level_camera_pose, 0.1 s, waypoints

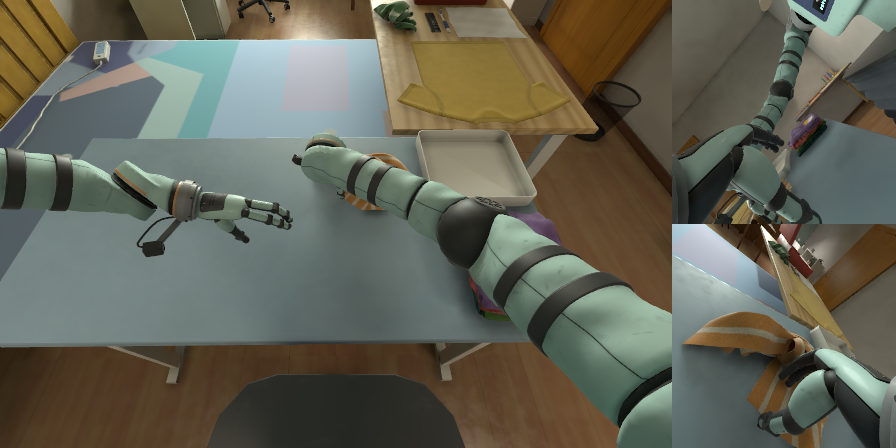R 36 567 480, 0 100 0, 67 0 74, 46, tips 13 10 105, 18 69 105, 3 69 105. L -125 446 279, 55 84 0, -84 55 0, 81, tips 12 10 103, 18 -89 104, 4 -90 105. Base. Head 0 50. Camera 1371, 0 83 55, 100 0 0
R509642370500600500567500574046t500500500i500500500m500500500 L469612320555584500416555500081t500500500i500500500m500500500 B500500500 E500500

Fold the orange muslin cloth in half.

R509644370501600501567498574046 L469612320554584501416554499081i500499500 B500501500 E500499
